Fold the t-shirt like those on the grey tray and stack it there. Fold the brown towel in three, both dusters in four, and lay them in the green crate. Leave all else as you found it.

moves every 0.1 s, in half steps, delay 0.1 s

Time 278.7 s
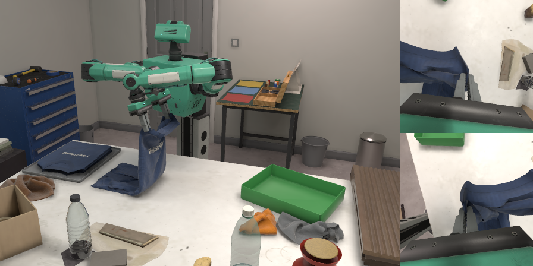C521 R466640668535593485459501409004e364595720 L446641624529595486460499408006e522577642

R496498505
hold
hold
hold
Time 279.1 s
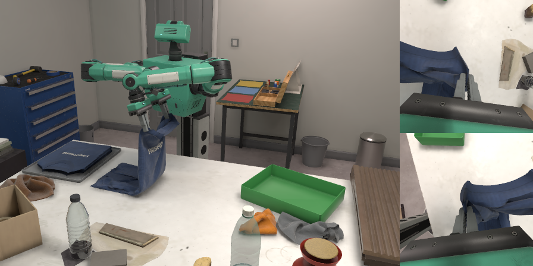C521 R466640669535593485459501409004e364595720 L446641624529595486460499408006e522577642

hold
hold
hold
hold
hold
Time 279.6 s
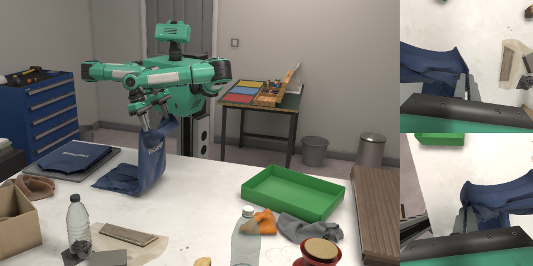C521 R466640669535593485459501409004e364595720 L446641624529595486460499408006e522577642

hold
hold
R492500506 L491498508
R484502512499500498500 L482502511
R472504517 L473504515499500498500
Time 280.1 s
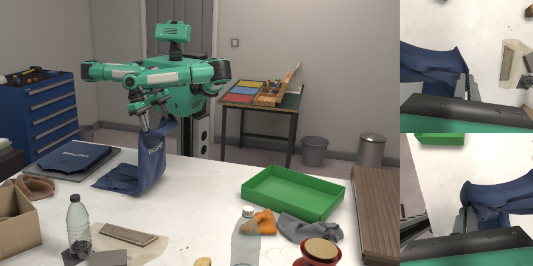C521 R464640669535592485459501409004e362596721 L444641625529595486460499408006e521577642

R463508520497500495500 L463506518499500496500
R458512523498500493500 L456510520497500495500
R455516526498500493500 L452516521497500495500
R453518525497500495500 L451520523497500495500e436502504
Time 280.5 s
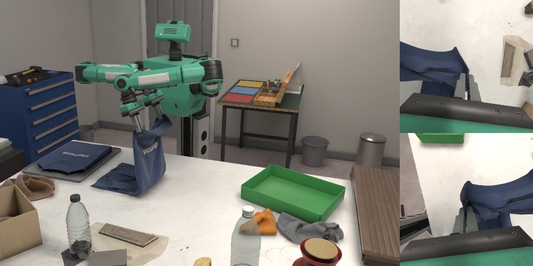C521 R455643673540590483459501409004e352600727 L435644628532593485460499409006e510578642

R453522525497500495500 L451520523497500495500
R455524526498500493500 L451520523497500495500
R455526524498500493500 L453526524497500495500
R456528522498500493500 L456530522497500495500
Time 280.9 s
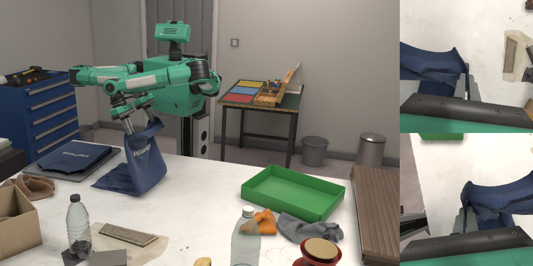C521 R445649678544588481459501409004e341607736 L424650633536592483460499408006e496579643

R458530523496500493500e454532549 L458530521497500495500
R460534521496500493500 L461534520
R463538520496500493500 L461538520497500497500
R465542521496500493500 L463540518497500495500
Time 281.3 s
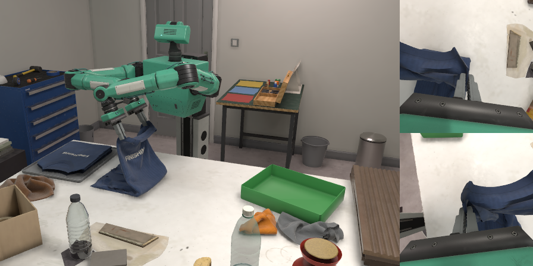C521 R436656682549585478459500409004e332614747 L415657637539590482460499408006e484584645

R463546520498500491500 L463544518497500495500
R465546519497500491500 L463546518497500495500e443528514
R468546517496500493500 L466546517e443528516
R468546517496500493500 L468546517497502497500
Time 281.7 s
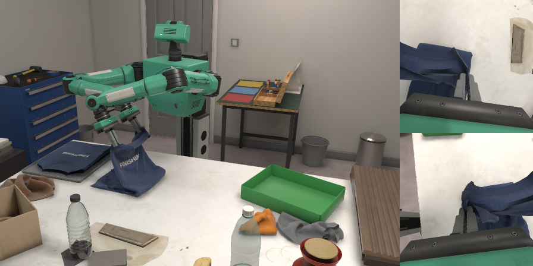C521 R427667686554581476459501409004e325624758 L407668640543588481460499408006e472590649

R468546517496500493500 L468546516497502495500
R470544516498500493500 L468544516497500495500
R473544515498500493500 L473544515497500495500
R475542513498500493500 L476542511497500495500
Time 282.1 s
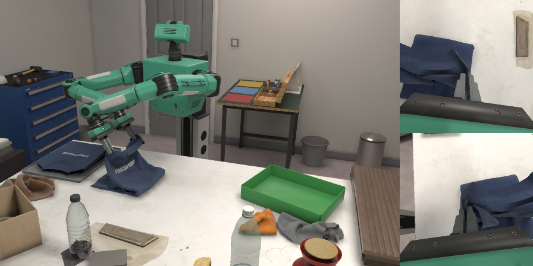C521 R420677690559577475459501409004e321632769 L399678644547586478459499409006e462598653

R477540514497500495500 L478540512
R482536511497500495500 L480534511499500498500
R487530509497500495500 L485528508497500497500
R490520505 L492522506499500498500
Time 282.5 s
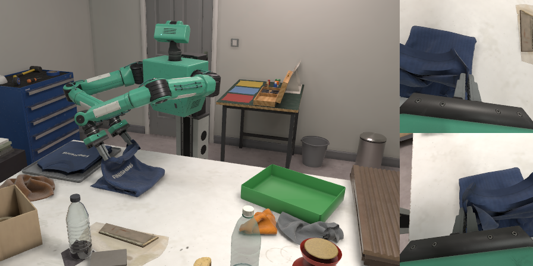C521 R415686692562573473460501408004e320638777 L394686646549584477459499409006e454604657

R493514504499502498500 L494516505
R499508502 L499506502500500500500
R502502501500500500500
R504498501
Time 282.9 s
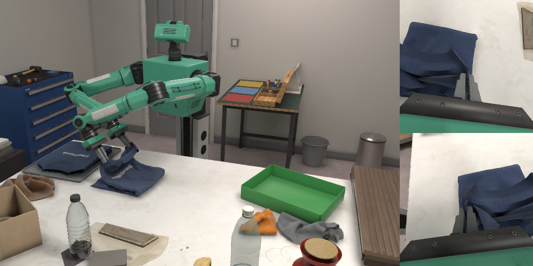C521 R414688692563573472459501409004e320639779 L393689646550584477459499409006e453606658

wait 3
R504498499 L504498499
R505498497 L507498498
hold
R504498501
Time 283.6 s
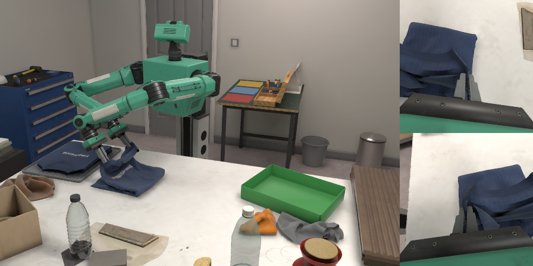C521 R414688692563573472459501409004e320639778 L394689646550584477459499409006e453606658

hold
hold
hold
hold
R495506503 L494506505499500498500
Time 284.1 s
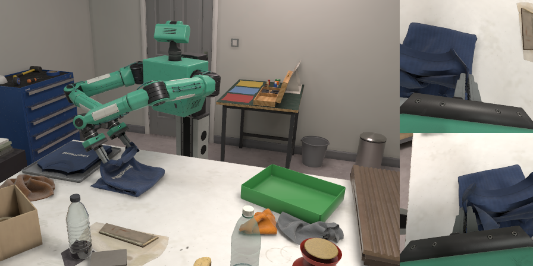C521 R414688692563573472459501409004e320639778 L394689646550584477459499409006e453606658

R488516507499500498500e497504516 L487516509
R480524513497500495500 L480524513499500498500
R475528515497500495500 L475528513497500497500
R473532515497500495500 L474532517497500495500
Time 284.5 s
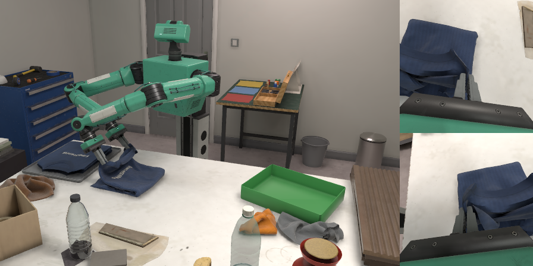C521 R410693694565570471459500409004e319641784 L389694648552582476460499409006e447612663

R473532513498500493500 L473532515497500495500
R471532512496500493500 L473534515497500495500
R473532515496500493500 L473534515497500495500
R475530513496500493500 L475530513
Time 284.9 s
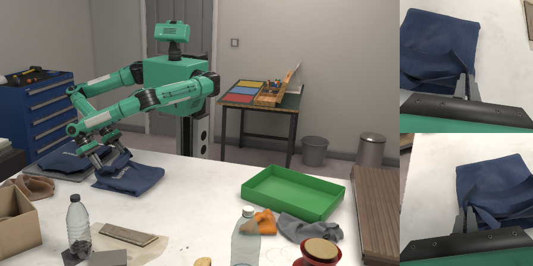C521 R404700697568566470459501409004e319646793 L383701651555580475460499408006e438622674

R478526512496500493500 L478526512497502497500
R483522509498500493500 L483520507497502495500
R489514507497500495500 L489514507
R495506503
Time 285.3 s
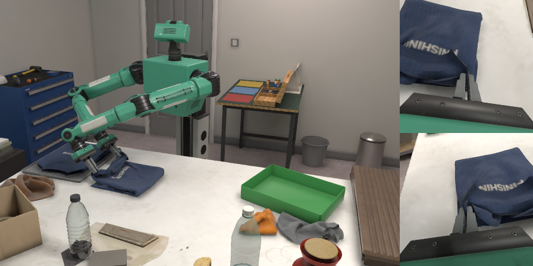C521 R399705699572562469460501409004e320650799 L378706653558577474459499409006e432630684

hold
hold
L504498501
hold
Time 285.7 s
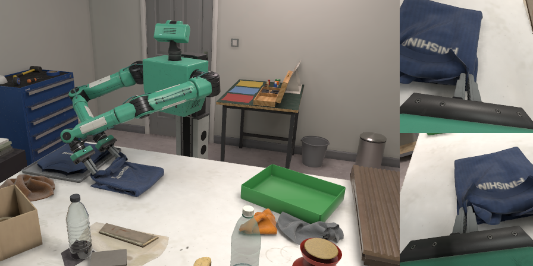C521 R398706699572561468459500409004e320650799 L377707653558577474459499409006e432631685

hold
hold
hold
L506496502
L508496502
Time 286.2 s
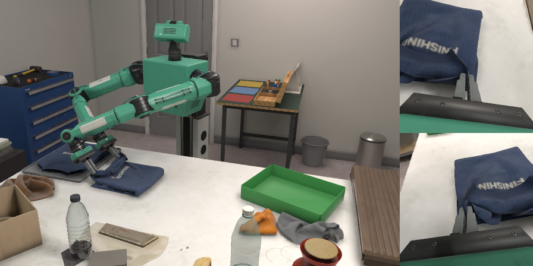C521 R398706699572561468459500409004e320650799 L377707653558577474459499409006e432630685

hold
hold
hold
hold
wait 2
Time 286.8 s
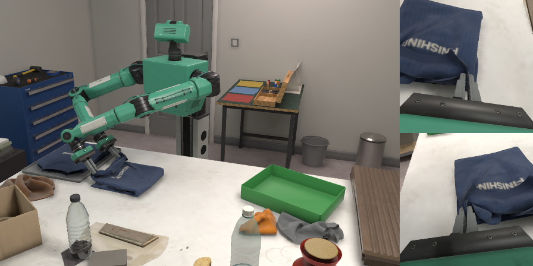C521 R398706699572561468460500409004e320650799 L378707653558577474459499409006e432630684

hold
R511490497 L513490498
R521482494501500502500 L523482494501500502500
R533474487503500505500 L533470487501500504500
R541464481504500507500 L543462484503500505500
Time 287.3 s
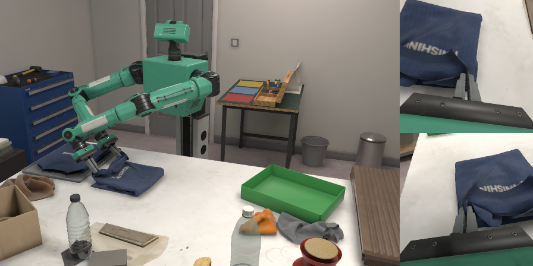C521 R402703698571563469459501409004e320648795 L381704652556578474459499409006e437624676

R550456480503500509500 L552454480505500506500e552456430
R555452477503500509500e501470435 L559450478502498507500e562452431
R559448476503500509500 L561446479502498507500
R560444474505500510500 L561444479504500507500
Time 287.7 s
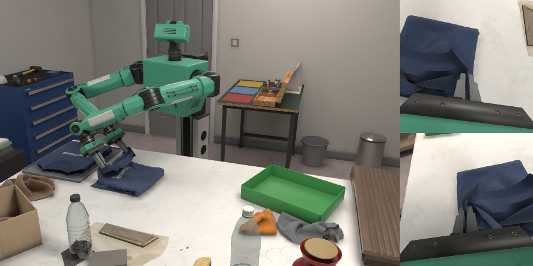C521 R413693692567568471459500409004e320642782 L393693647553581475459499409006e451611660

R560444474505500512500 L561442477504500507500
R562444475505500512500 L562442475504500507500
R559444476507500512500 L559444476504500507500
R559444476506500514500 L559444476504500507500
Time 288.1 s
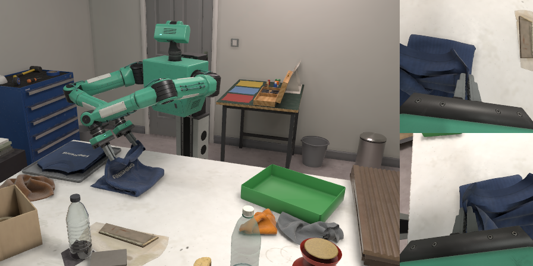C521 R426680686560575474459501409004e324634764 L406681642547585477459499409006e467600649

R560444474504500514500 L559444476504500507500
R560444474505500512500e541450420 L562442475504498507500
R559444476505500512500e549446421 L562444475504498507500
R559446476505500512500e554448424 L561446477504500507500
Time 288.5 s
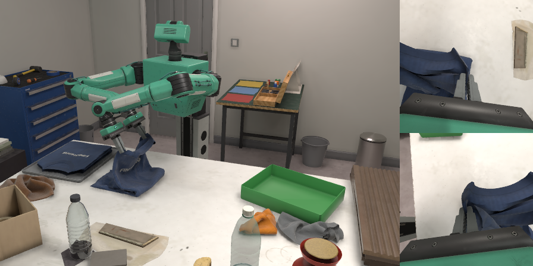C521 R439668681553582477459500409004e333622746 L419669636542589480460499409006e485591643

R560448474505500512500 L561448477503500505500
R560448474505500512500 L562448475502500507500
R560448474503500509500 L561450477504500507500
R562450475503500509500 L561450477504500507500
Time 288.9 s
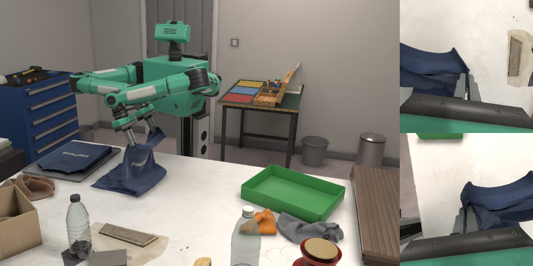C521 R453657674545587480459501409004e346611731 L433658630537591483459499409006e504585640

R559454476503500509500 L559454478502500507500e569480500
R554458479503500509500 L554458479503500505500
R545462482502500507500 L548462481503500505500
R538468484502500507500 L539468487503500505500
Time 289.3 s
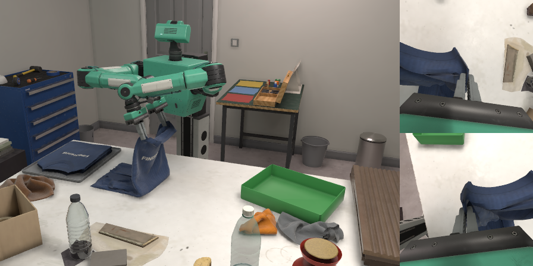C521 R465648669539591483459501409004e360603721 L445649624532594485459499409006e519581641

R528476490 L528476492
R518484495501500502500 L518484495
R501496502500500500500 L501494502500500500500
R487506509499500498500 L487504509
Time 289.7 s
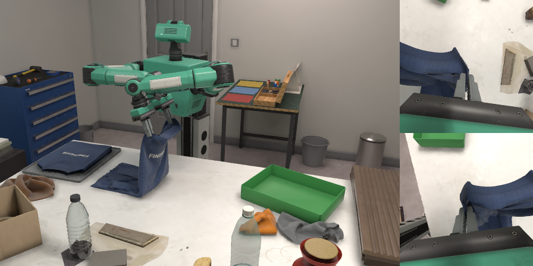C521 R469645667537592484459501409004e366600718 L450646623530594486459499409006e524581641

R473514513497500495500 L473514513499500498500
R466520517497500495500 L466522517497500495500
R460528523498500493500 L458528521497500495500
R455532524498500493500 L456530522497500495500
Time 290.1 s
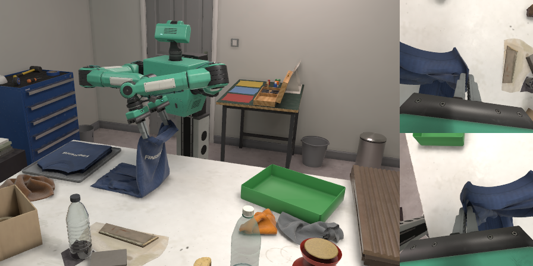C521 R462650670541590482459501409004e357605723 L442651626533593485459499409006e516582640

R451536525498500493500 L451534525496500493500
R450538527496500493500 L449536524496500493500e426512503
R450538527497500491500 L449538524497500495500e427514505
R450538527497500491500 L451538525497500495500
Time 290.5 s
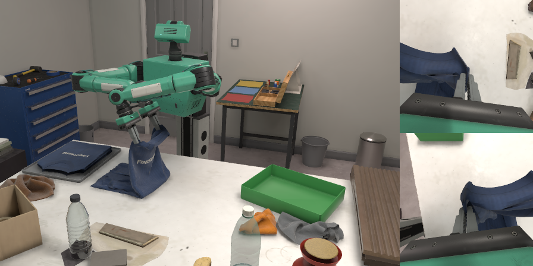C521 R451658675546587480459501409004e345613732 L431659630538591482459499409006e501585641

R453540525496500493500 L453538525497500495500
R453540524496500493500 L451540523495500494500
R453540524497500491500e456538556 L453540524495500494500
R453542525497500491500e457538560 L453542524498500493500
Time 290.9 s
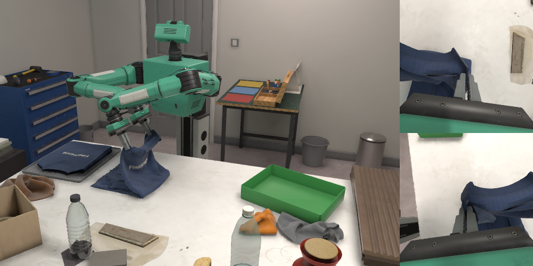C521 R441668680552583478459501409004e334622744 L421669635542589480459499409006e486590643

R453544524497500491500e461540561 L453542524497500495500
R455544524497500491500 L454544522497500495500
R456544522496500493500 L456544522497500495500
R456544522496500493500 L456544522497500495500
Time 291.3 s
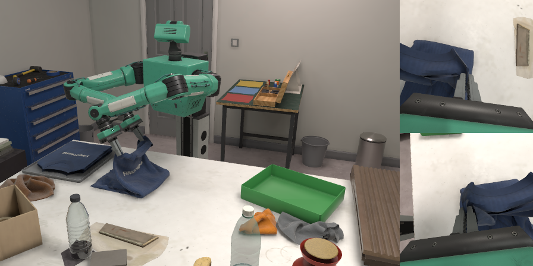C521 R430678685557578475459501409004e327630758 L410679640546586479460499409006e472597647

R458544523497500491500 L456544520497500495500
R458546523497500491500 L458544521497500495500
R460546521495500490500 L459546519497500495500
R463544520495500490500 L461546518497500495500
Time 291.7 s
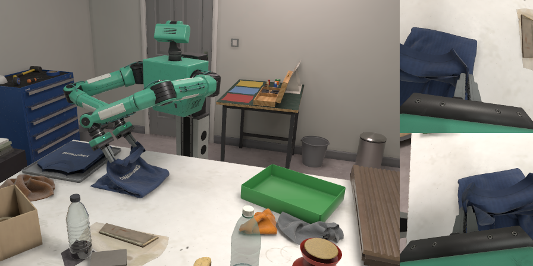C521 R420688689563573473460501409004e322639772 L400689644550583477460499408006e459606654

R466544517497500491500 L463544518497500495500
R468540516496500493500 L468538516497502495500
R473534513496500493500 L475534513497502495500
R478528512498500493500 L480530513497500497500
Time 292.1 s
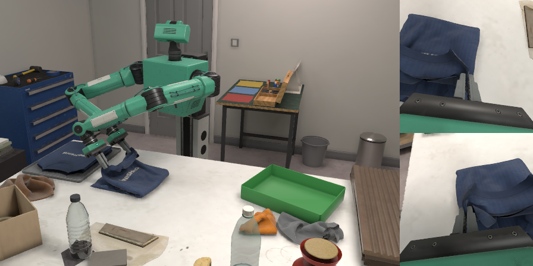C521 R412697693568567471460501408004e321645783 L392698647554581476459500409006e448616662

R485522508497502495500 L484522510499500498500
R492516506 L490514505499500498500
R497506503 L498506501
hold
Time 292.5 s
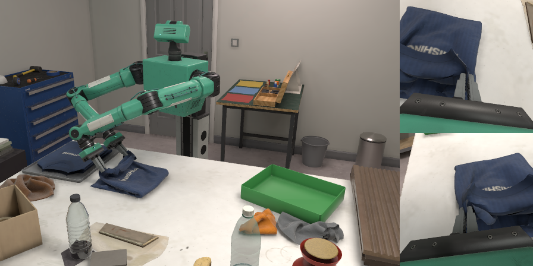C521 R409701694569565469459500409004e320648787 L389702649556579475460500409006e444620666

hold
hold
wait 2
L502498501
L500500500
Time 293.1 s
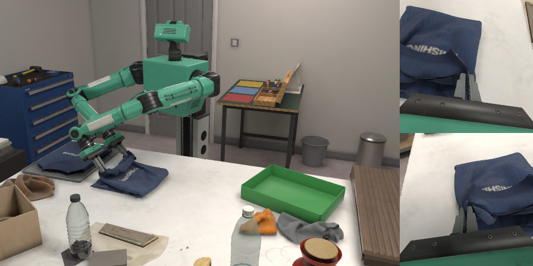C521 R409701694569565469459500409004e320647787 L389702649555579475459499409006e444620666

hold
hold
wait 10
R497506503499500498500 L499504502
R492516506498500493500 L496510505
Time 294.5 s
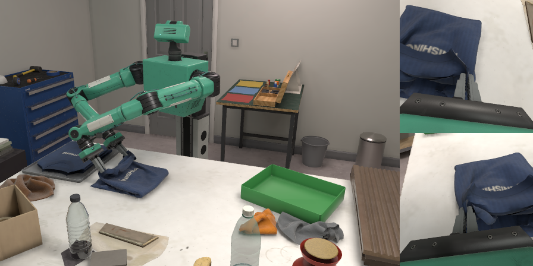C521 R409701694569565469459500409004e320648788 L389702649555579475460499409006e444621667

R485522508497500491500 L491516508
R481524509495500490500 L486520511
R480524511495500490500 L484520510
R482522511495500490500 L485520508
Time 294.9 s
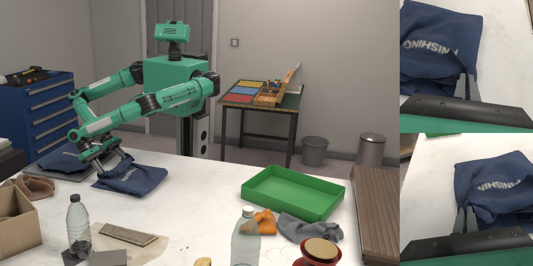C521 R405707696574559467459501409004e322653795 L386707650556579475460499409006e440625671

R484518510495500490500 L484520510501500502500
R485516508495500488500 L483518509501500504500
R485514508495500488500 L483516509501500504500
R488512507497500491500 L485514508501500504500
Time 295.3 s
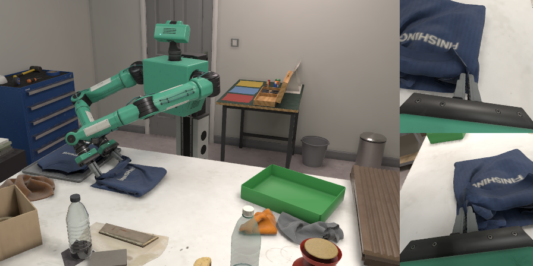C521 R401711698579551465459501409004e324659801 L381711652554580475460499408006e437630677

R490508505497500495500 L489510507
R496504505497500495500 L494506505
R499500502e500500500 L499502504499502502500
Re499498496
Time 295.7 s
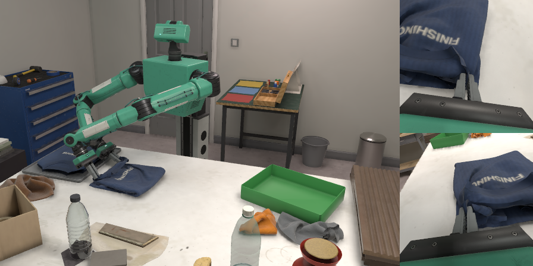C521 R399713699581546464459501409004e324660803 L379714653553581476460499408006e435632680

hold
hold
hold
R502498501500500500510 L502498499502500501508
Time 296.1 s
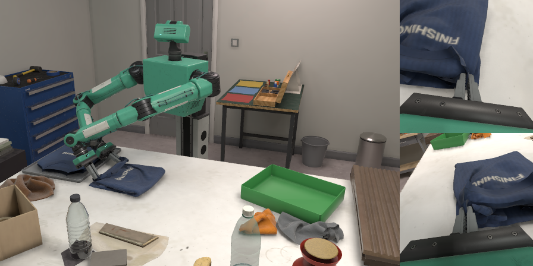C521 R399713699581546464459501409004e324660803 L379714653553581475459499409006e435632680

R504498507 L498496493
R507496512500500500514 L495496490500500500521
R508496515 L495498490
R507498517499500502514 L495496490499500502514
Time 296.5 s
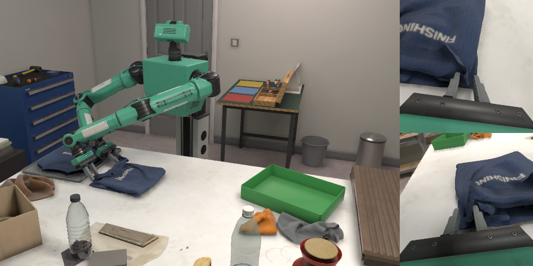C521 R399713701581546464459501409028e324660805 L377714651553581476459499409028e433635684

R508498515 L491492487e492532535
R509498513 L498496487e493544538
R500496513503500503500 L506500493502500501500e499528518
R491494510504500507500 L502494501503500505500e502504499
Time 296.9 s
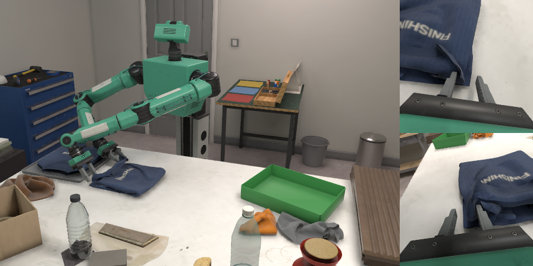C521 R400712704580547464459501409043e323658807 L375713649552582477459500409042e432640688

R483490509505500512500 L493486504503500511500
R480484511506500516500 L490478505504500514503
R487478509509500519500 L494474507506500514500
R494474505511498524500 L499468504507500517500
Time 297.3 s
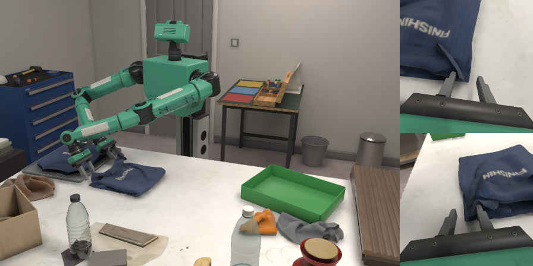C521 R396709706574558467459500409043e320651807 L372710649544587479459499409045e437637679

R502468499514498529500 L504464501507500517500
R506462495514500531500 L508462500506500514500
R504460495514500531500 L510464503506500514500
R504464495516500532500e493454441 L510466503506500514497
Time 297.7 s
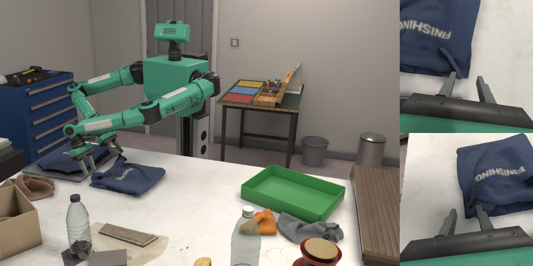C521 R396702705559576474459500409043e317641798 L373702650533593484459499409045e446632666

R507472492516500532500 L510474503506500514500
R509480490514498531500 L514480502508500515500
R517484486514498531500 L523484501508500515500
R522486482514500531500 L530484498506500514500
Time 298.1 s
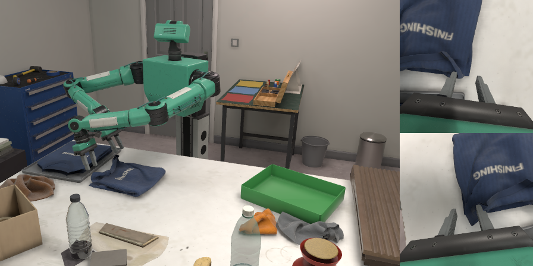C521 R398697703539591483460500409043e317633783 L376698650523597489459499409042e456631657

R530488478514500529500 L534486498506500514500
R533490474512500529497 L539488497507500512497
R533492474511500526497 L539492497507500512497
R532492478510500524500 L536496498505500510500
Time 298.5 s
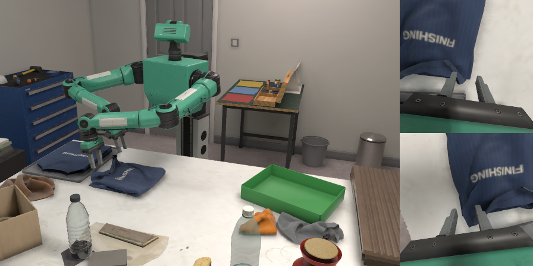C521 R404695697519598492459501409040e324629762 L383695649513599493459499409042e469631649

R526496483507500519500 L530498498504500507500
R518498489505500512500e526488454 L521496500503500505500
R510498495e516490474 L510496501
hold
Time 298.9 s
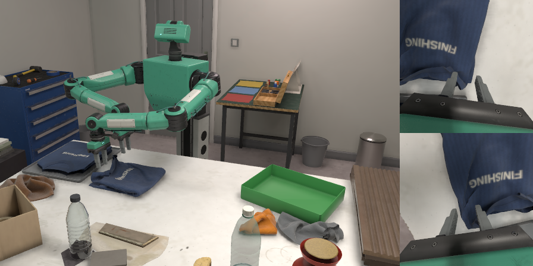C521 R408695694509600496459500409040e330625751 L388695648508600495459499409039e476632646

R501498502500498500500
hold
R501498502500500500500
hold
hold
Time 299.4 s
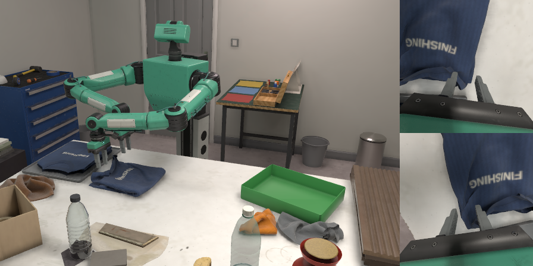C521 R408695694509600497459500409040e330625751 L388695648509600495459499409039e476632646

hold
hold
R499500502 L501500502
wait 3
R504502499501500502500 L510502503501500502500
R505504497 L518506503501500504500
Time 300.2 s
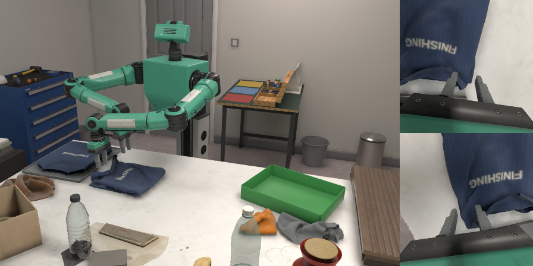C521 R408695694509600497459501409040e330625751 L388696649509600495459499409039e477632645

R508508494501500504500 L527512502501500504500
R511512493502500507500 L532516503503500505500
R509516492504500507500 L534520506504500507500
R506518493504500507500 L531524507504500507500
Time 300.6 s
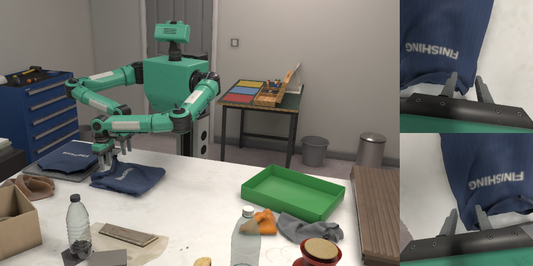C521 R409697693505600498459501409040e333626747 L393699649504600497459499409039e485635643

R503522497502500507500 L522528509504500507500
R499526502502500507500 L512530510502500507500
R495530503502500507500 L507534511503500505500
R493534502503500505500 L505536512503500505500
